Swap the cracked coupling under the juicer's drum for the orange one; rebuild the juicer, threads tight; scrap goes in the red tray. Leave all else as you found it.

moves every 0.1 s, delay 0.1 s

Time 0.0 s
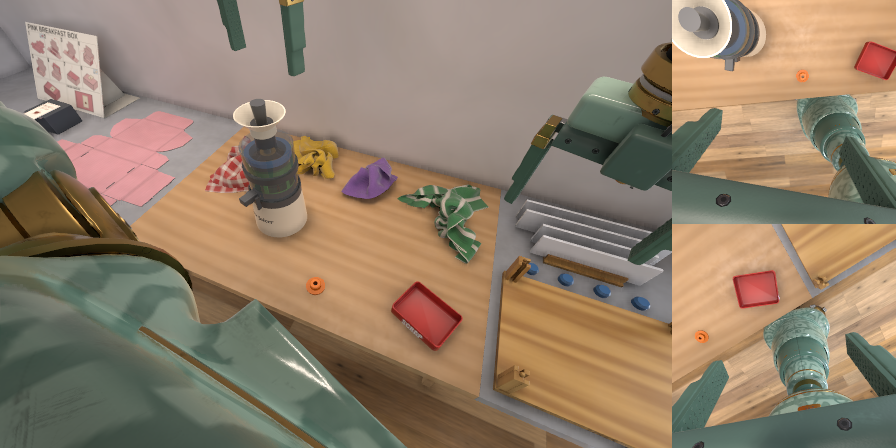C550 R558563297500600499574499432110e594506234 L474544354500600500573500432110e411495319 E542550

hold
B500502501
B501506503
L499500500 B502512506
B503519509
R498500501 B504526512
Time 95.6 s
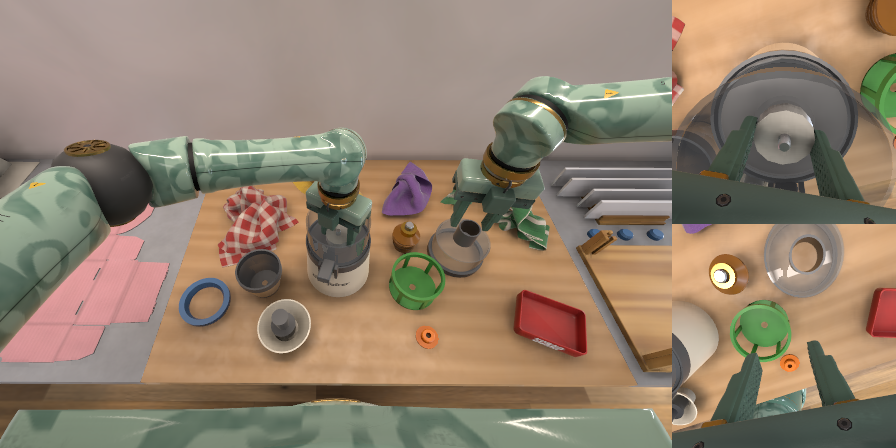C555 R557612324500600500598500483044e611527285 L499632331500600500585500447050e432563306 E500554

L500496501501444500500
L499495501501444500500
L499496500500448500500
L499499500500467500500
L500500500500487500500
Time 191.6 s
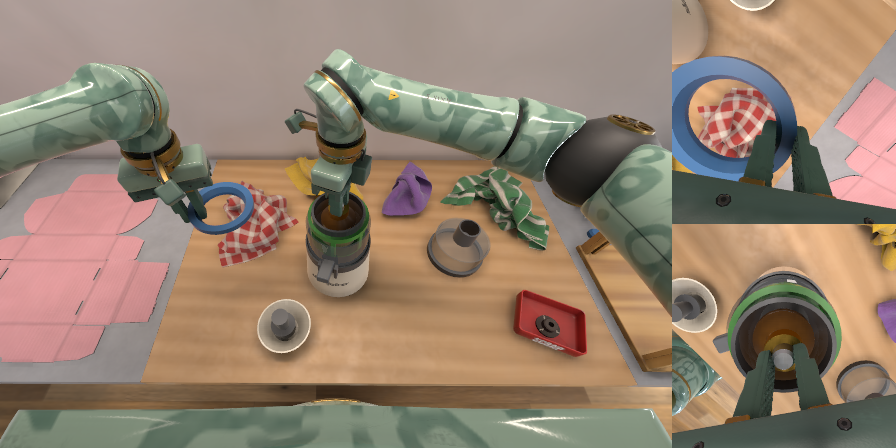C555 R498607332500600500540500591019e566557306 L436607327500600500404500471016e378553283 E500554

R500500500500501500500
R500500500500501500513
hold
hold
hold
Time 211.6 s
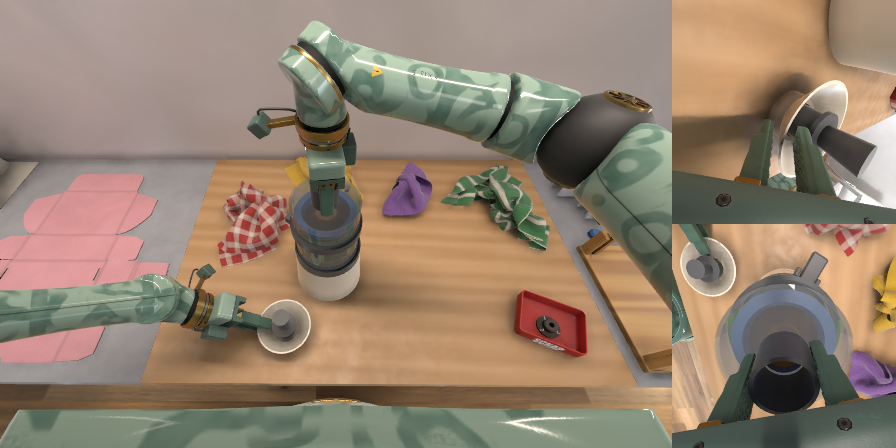C555 R492598329500600500483500598047e561550307 L461660294570571499571430499020e374574265 E500554

R500501500500482500500
R501501500500487500500
R501500499500491500500
hold
hold
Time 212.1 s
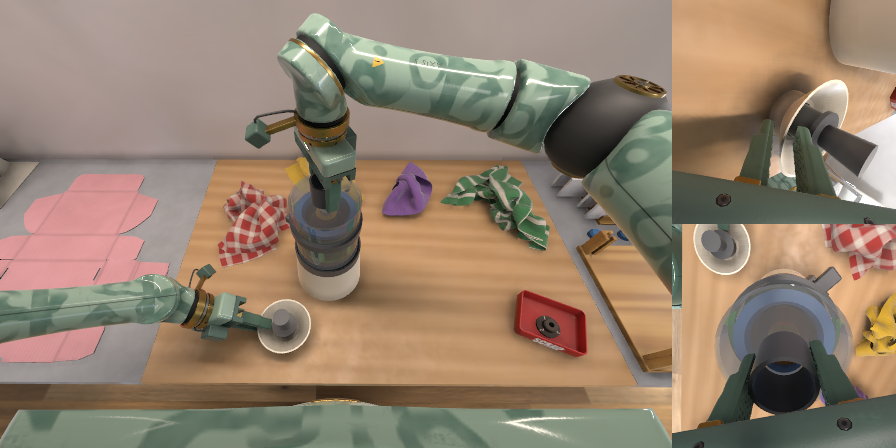C555 R492598329499600500455500589047e562548308 L461660294570571499571430499020e375574266 E500554

hold
R500493499500496499500
R500487499500492500500
R500482499500490500500
R500481499500489500500
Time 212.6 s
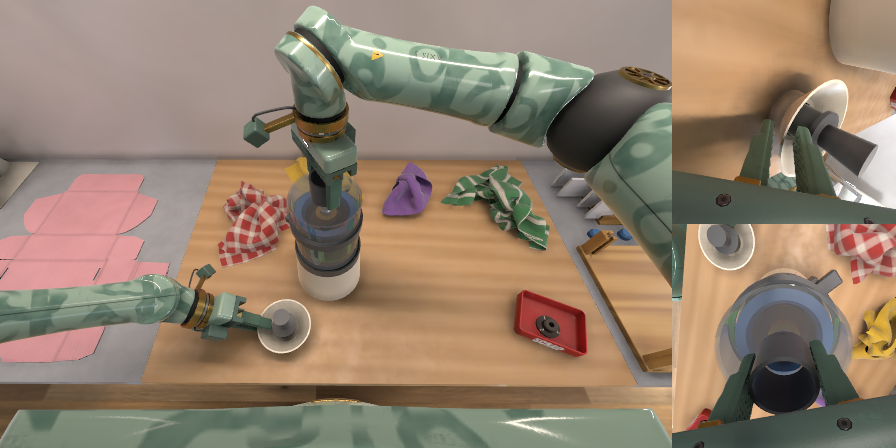C555 R492596329500600500449500586047e562546308 L461660294570571499571430499020e375574266 E500554

R500479499500488500500
R500480500500488500500
R500482500500490500500
R500485499500488500500
R500491499500473500500
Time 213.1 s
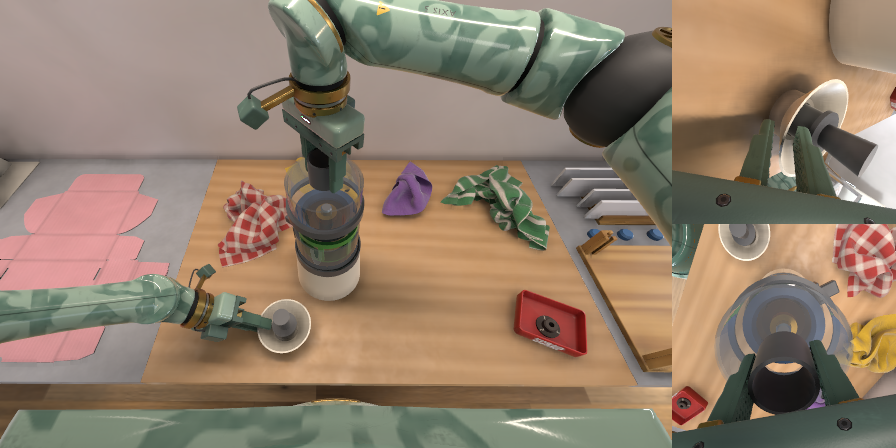C555 R492586329500600500433500574047e562538308 L461660294570571499571430499020e375574266 E500554

R500496500500455500500e501491499
R500499500500446500500e502493499
R500498500501444500500
R500499499501445500500
R500498499500444500500
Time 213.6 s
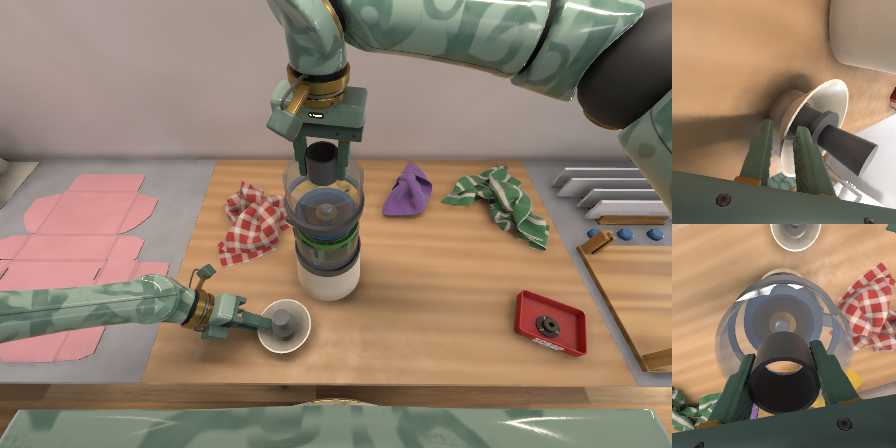C555 R492584329500600500400500507047e562533308 L461660294570571499571430499020e375574266 E500554

R500499499500443500500
R500499500500444501500
R500499500500444501500
R501498500501444500500
R501498499501444500500
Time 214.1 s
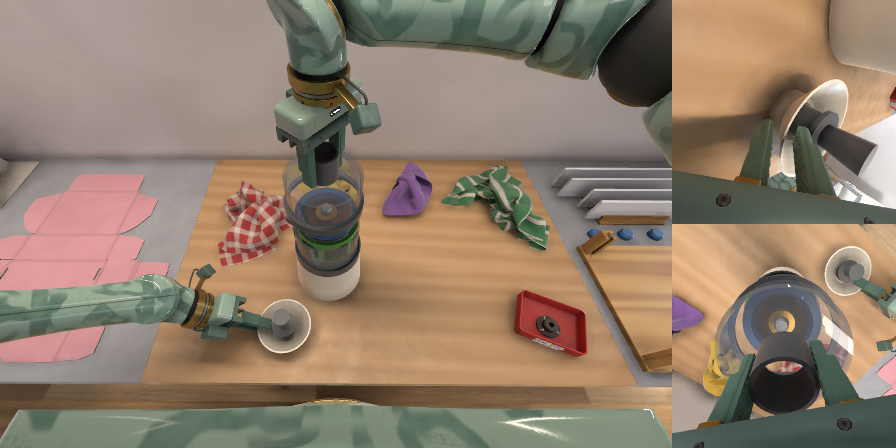C555 R492584329500600500442500418047e562527307 L461660294570571499571430499020e375574266 E500554

R500498499500444500500
R500499500500444500500e499496500
R500499500500444500500
R500499499500443500500
R500499499501444500500
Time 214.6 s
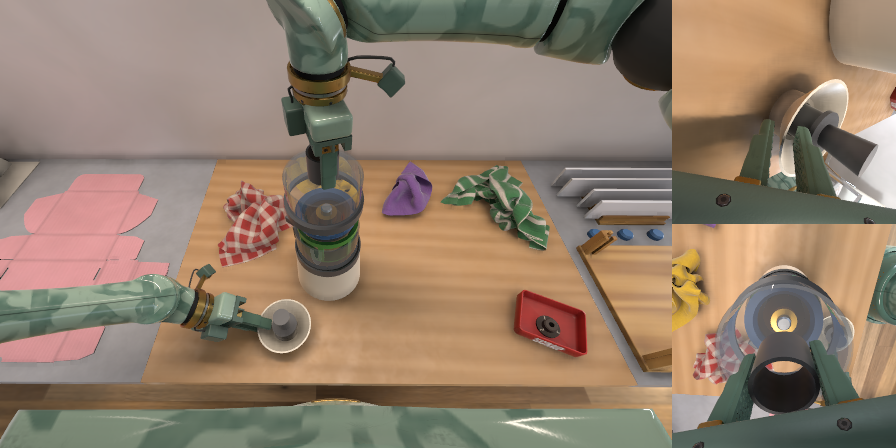C555 R492584329500600500539500408047e561523307 L461660294570571499571430499020e375574266 E500554

R500499499501444500500
R500499500500444500500
R500498500500443500500
R500499500500447500500
R500499499501466500500
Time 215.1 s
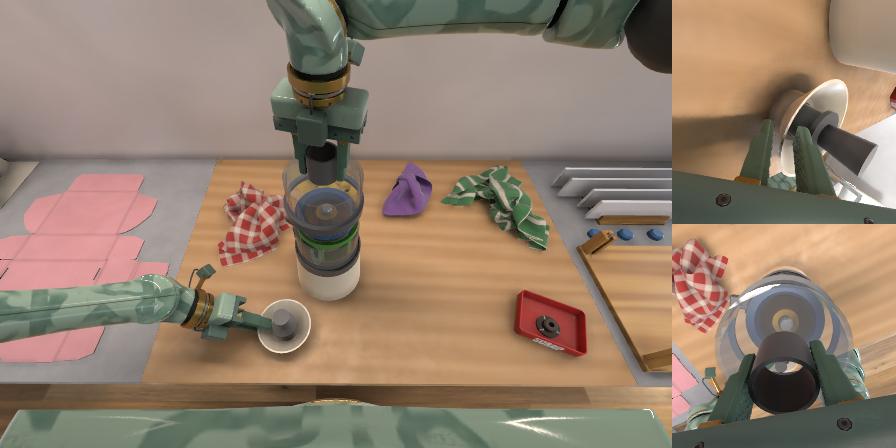C555 R492584329500600500599500484047e561520306 L461660294570571499571430499020e375574266 E500554

R500499499500486500500
hold
hold
R502506499
R503514499
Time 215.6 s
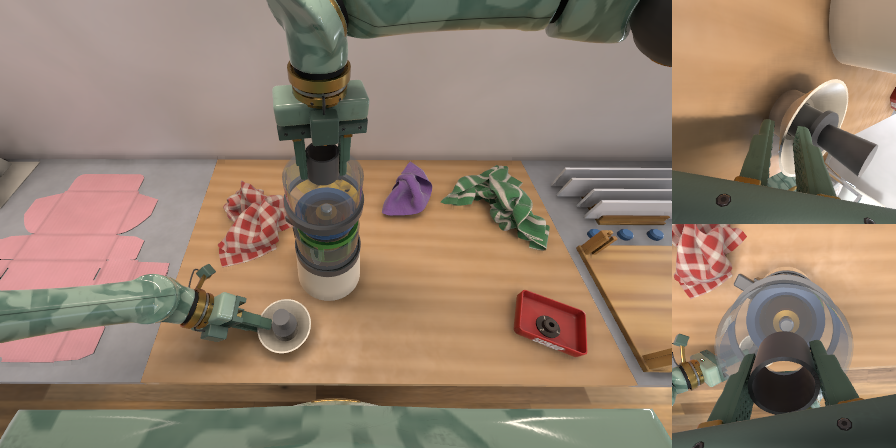C555 R492584329500600500599500515047e560519306 L461660294570571499571430499020e375574266 E500554

R503521500
R502522500
R500521500501500500500
R500518499
R500511499
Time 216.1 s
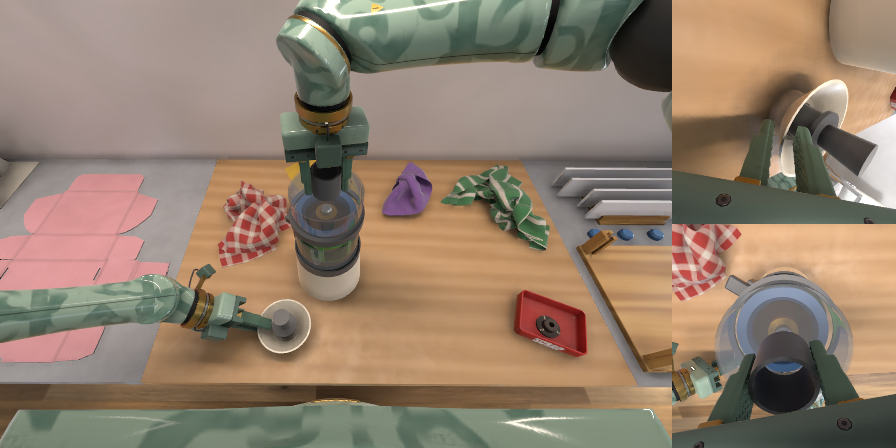C555 R493593329500600500599500515047e561524307 L461660294570571499571430499020e375574266 E500554

hold
hold
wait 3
R500498499
hold
hold
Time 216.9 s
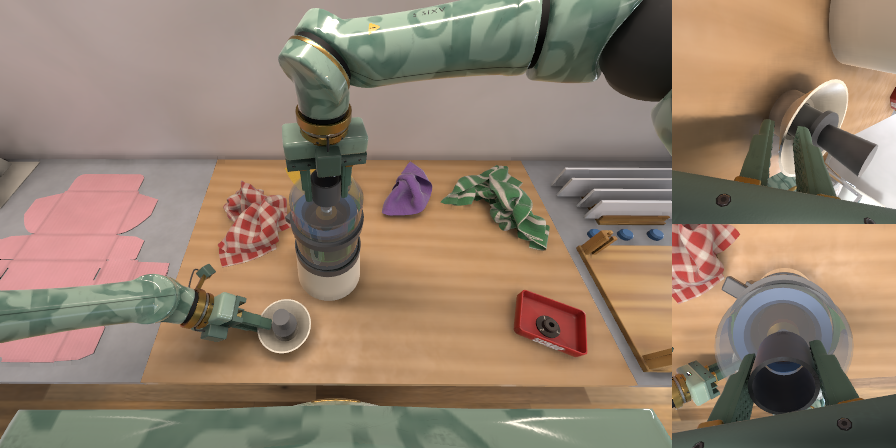C555 R493597329500600500599500515047e561526307 L461660294570571499571430499020e375574266 E500554

hold
R500501500
R500503500
R500504499
R500503499
hold
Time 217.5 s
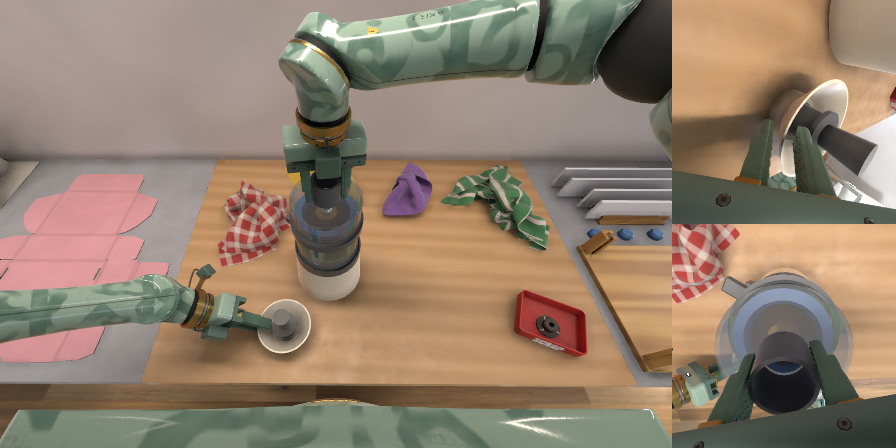C555 R493598329500600501599500515047e561527307 L461660294570571499571430499020e375574266 E500554

R499500500
R498499501
R498499501
hold
hold
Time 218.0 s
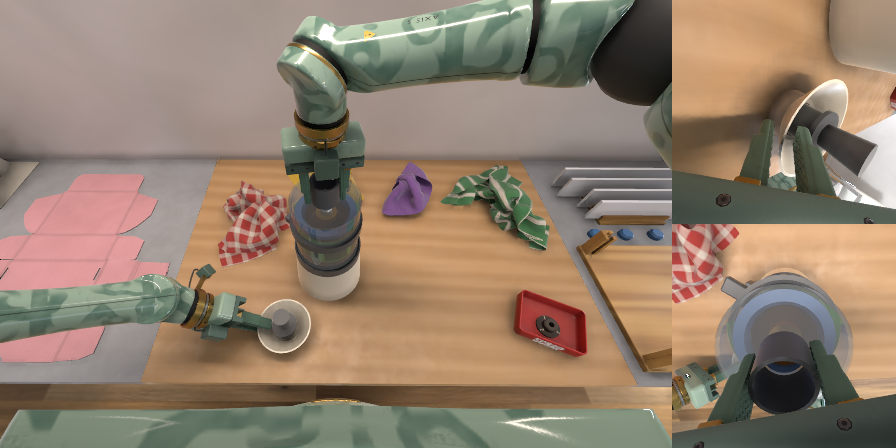C555 R492599330500600500599500515047e560527307 L461660294570571499571430499020e375574266 E500554

R500497500 L494494500
R501494499 L488487500
R501484498500501500500 L481480499
R501474498500502500500 L479476500
R501463499500502500500e502482496 L490475503500503502500
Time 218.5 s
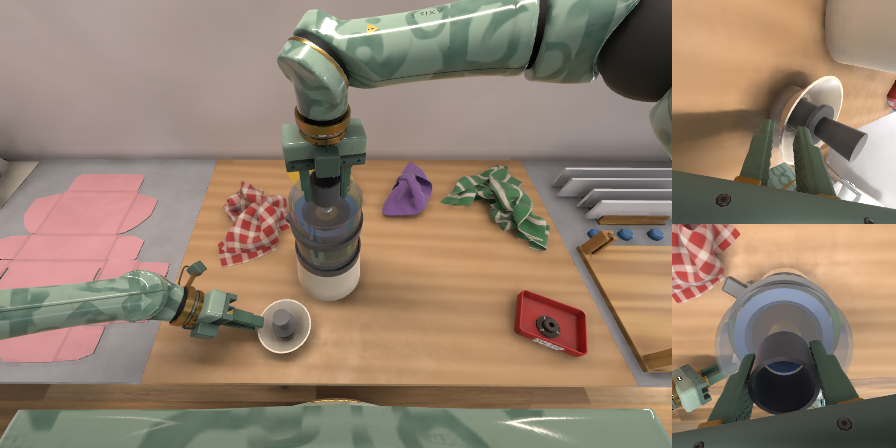C555 R493596329500600500599500515047e560526307 L456655294570571499571430499020e371570263 E500554

R504458499500503500500 L504475506500506505503
R521466500500504500500 L516470511500509509500
R540480500500505500500 L520462515501511512500
R553492500500505500500 L522458517502513514500
R558498500500504500500 L522456518502513514500e520477540
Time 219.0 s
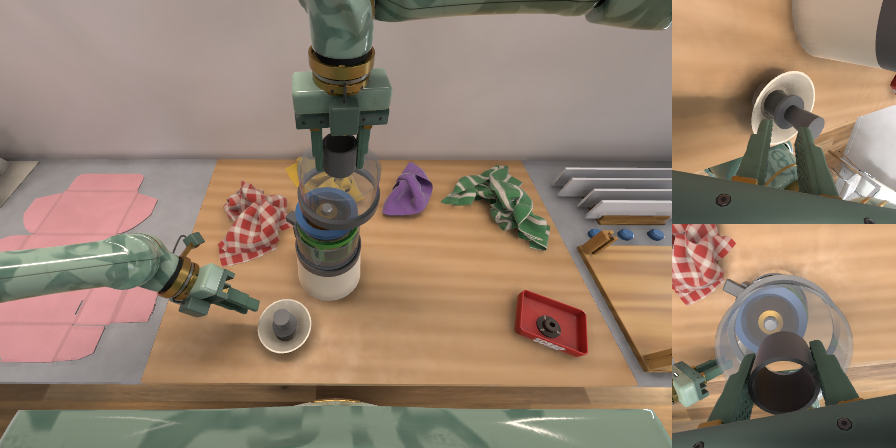C555 R501579329500600501600500508047e569516304 L458640298561579492578439490023e371562269 E500554

R559501499500504500500 L522456518503513514500
R558502498499504500500 L522456517503513513504
R559502499499504499500 L522458518504513513500
R559501499500504499500 L523460519505513513500
R557501499500504499500 L523463520505513512500
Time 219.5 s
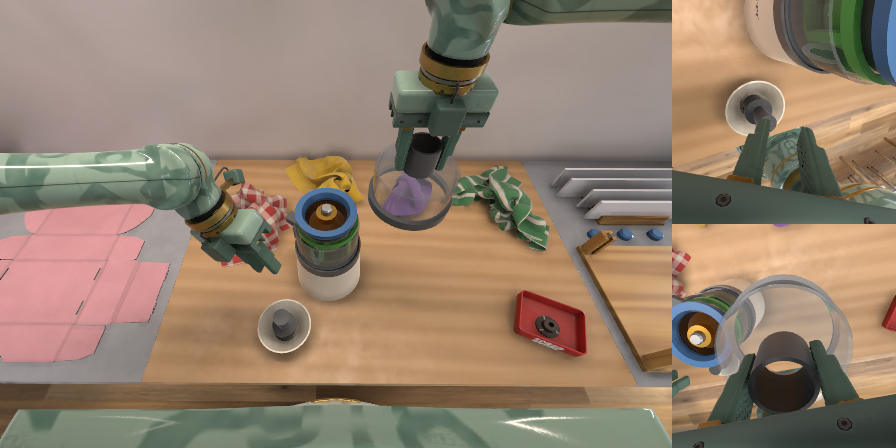C555 R528580329499600500600501502047e595516295 L468620307539591486585458469027e384549289 E500554

R554502499500504499500 L525465521506514512503
R543501499500503499500 L526471522506513512500
R530500499500502500500 L526476523507513511500
R516500500 L527484524508513510500
L527491524508512510500
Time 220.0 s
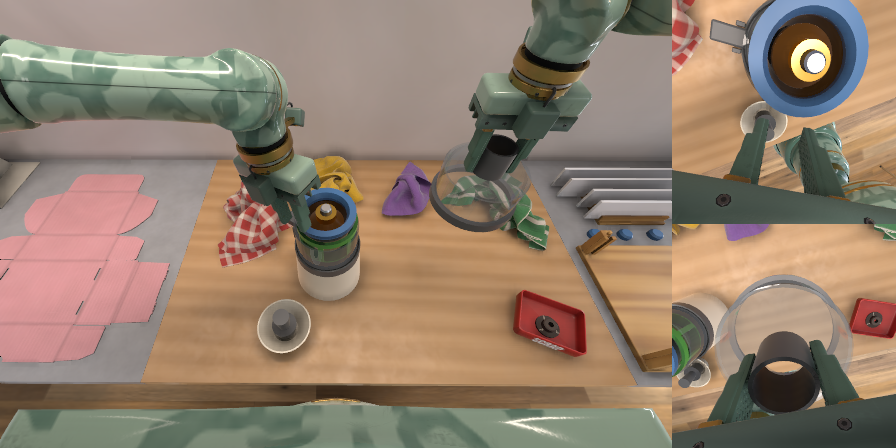C555 R555581328500600501600500495047e611518282 L482601320513599491581484443030e407534304 E500554

R500499500500501499500 L524499521507509508500
L518503516505510505503
L509504509503526502500
R499499499 L502502503501545500500
L500500500500555500500
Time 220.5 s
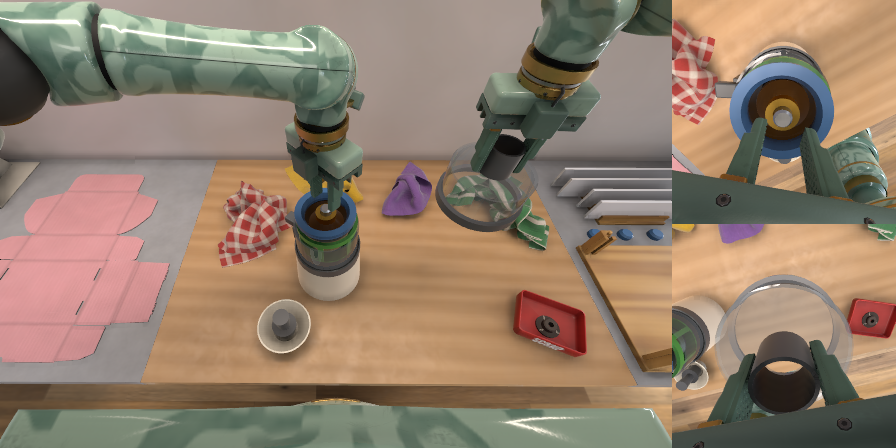C555 R556581329500600500600500494047e611518282 L493600329500600499563500422033e425532309 E500554

L499500499501557500500
L500500499501557500500
L500500499500557500500
L500500500500557501500
L500500500500557500500
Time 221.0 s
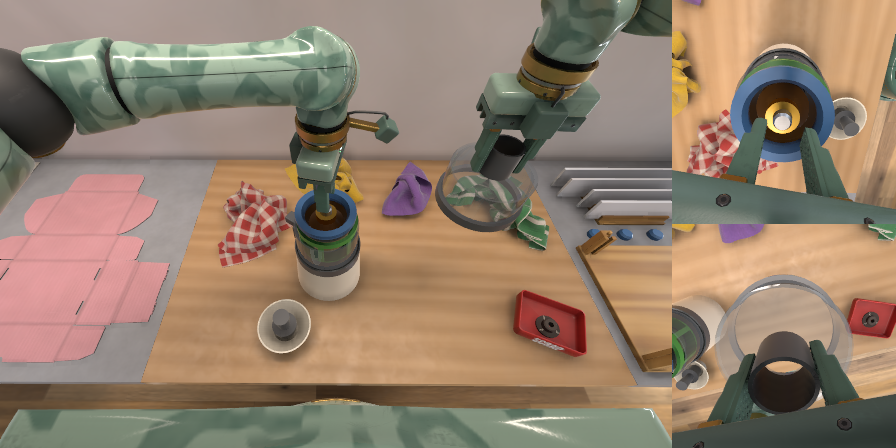C555 R556581329500600500600500494047e612518282 L493600329500600500467500406033e424542309 E500554

R500499499 L500500499500557500500
L499500499500557500500
L500500499501557500500
L500500499501557500500
L500499499500557501500e502519497
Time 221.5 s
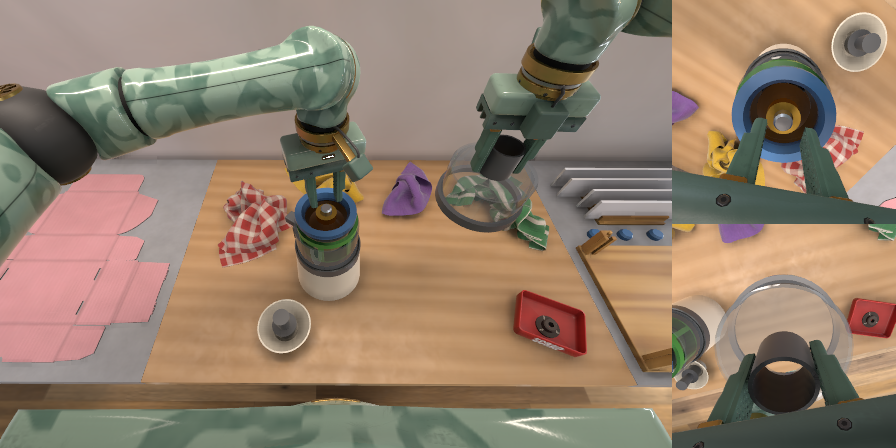C555 R556581329500600500600500494047e612518282 L493600329500600500402500481033e424550308 E500554

L500499500500553501500
L500500500500534500500
hold
L499500499500502500500
hold
